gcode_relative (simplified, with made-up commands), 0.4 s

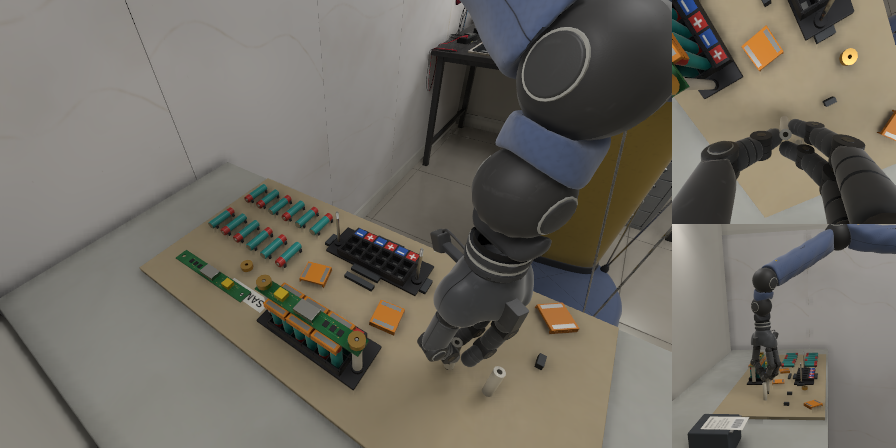R 882 -287 89, 0 0 -100, -77 64 0, 0, tips 0 -13 176, 15 14 179, -15 5 176. Base. Camera 1147 -312 529, -64 -37 -67, -46 88 -5

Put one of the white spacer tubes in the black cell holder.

G91 G1 X-8.1 Y-14.1 Z36.4 A-0.2 B0.0 C0.3 S0.0
